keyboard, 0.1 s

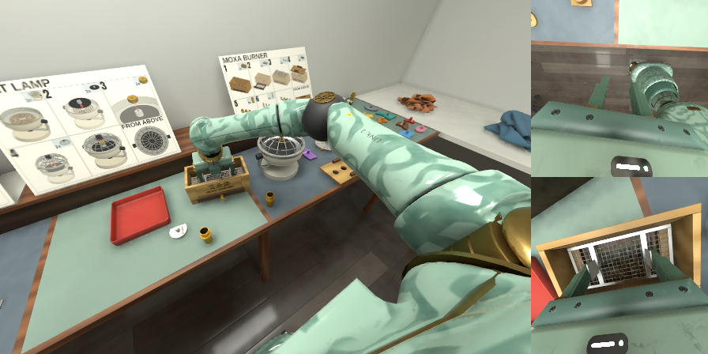R -172 440 455, -10 96 27, 95 1 32, 97. L -462 245 -27, -1 100 -1, 94 2 34, 38. Base. Head -32 45. Camera 504, 0 70 71, 100 0 0

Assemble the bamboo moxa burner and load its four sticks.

R> k1 z13
